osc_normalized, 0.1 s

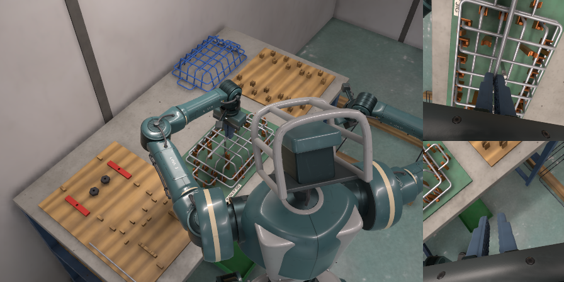R 457 -299 184, 48 13 -87, 25 -97 0, 14. L 503 68 155, -1 1 -100, 75 66 0, 5. Base. Camera -456 284 1290, 64 -10 -77, -19 -98 -3

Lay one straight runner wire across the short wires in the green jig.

[0.000, 0.000, 0.000, 0.000, 0.000, 0.000, 0.75, 0.022, -0.077, -0.045, 0.000, 0.000, 0.000, 0.99, 0.000, 0.000, 0.000]
